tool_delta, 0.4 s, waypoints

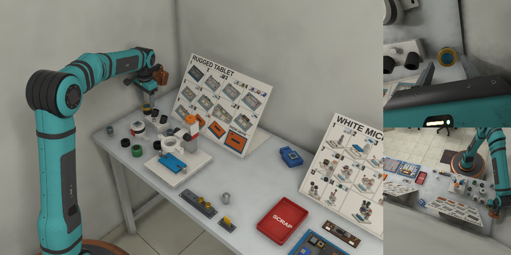R -232 868 1299, -5 100 5, -71 -7 70, 65. Base. Camera 934, -2 62 78, 100 3 0

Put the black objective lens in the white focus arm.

R500501502 B500500500
